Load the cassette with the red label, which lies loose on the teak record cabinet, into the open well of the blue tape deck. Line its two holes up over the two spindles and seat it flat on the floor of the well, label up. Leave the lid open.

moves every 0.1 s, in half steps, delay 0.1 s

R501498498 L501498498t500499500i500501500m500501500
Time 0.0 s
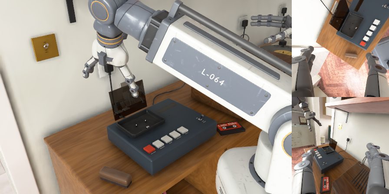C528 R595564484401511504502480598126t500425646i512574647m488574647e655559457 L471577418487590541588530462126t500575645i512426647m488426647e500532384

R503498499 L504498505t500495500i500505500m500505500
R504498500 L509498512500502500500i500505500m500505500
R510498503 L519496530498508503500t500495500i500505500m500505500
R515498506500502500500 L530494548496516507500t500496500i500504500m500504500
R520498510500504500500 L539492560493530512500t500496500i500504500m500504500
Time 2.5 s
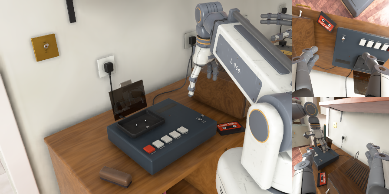C528 R605564490401512512509480597126t500425646i512574647m488574647e662559458 L544604462499599513429509430114t500566646i512436647m488436647e548547430

L579552512495554504500
L582554511497552505500
L584560511498550503500
L578562509498542503500
L564556506499530502500
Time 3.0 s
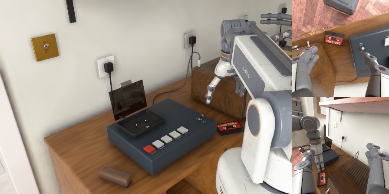C528 R605564490401512512509480597126t500425646i512574647m488574647e662559458 L565619465500600509405503469114t500566646i512436647m488436647e564559434

L545544503500516500500
L525532501
L512518500501502498500
hold
L499498497500500500500
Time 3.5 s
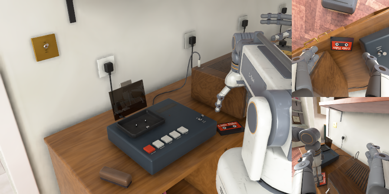C528 R605564490401512512509480597126t500425646i512574647m488574647e662559458 L573628467501600509402502479114t500566646i512436647m488436647e572567436

L498496499
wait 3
R499494497 L499496497
L499494497
hold
hold
